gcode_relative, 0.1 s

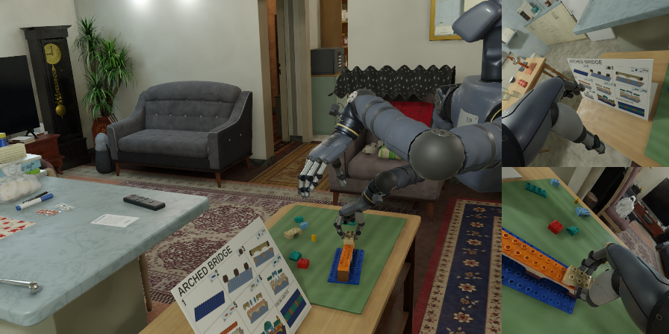R 415 -217 84, 6 0 -100, 96 -26 6, 25, tips 15 26 125, 24 66 125, 6 67 125, -10 43 56, -22 42 51. L 531 162 395, 0 0 -100, -91 -42 0, 96, tips 15 12 123, 21 -106 124, 4 -106 125, -13 -107 122, -28 -104 102. Base. Camera 628 1285 792, 7 -96 -29, -100 -5 -6

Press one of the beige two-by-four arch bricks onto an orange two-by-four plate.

T1 G91 G1 X0.0 Y0.2 Z-2.5 A0.0 B0.0 C0.0 S10.7
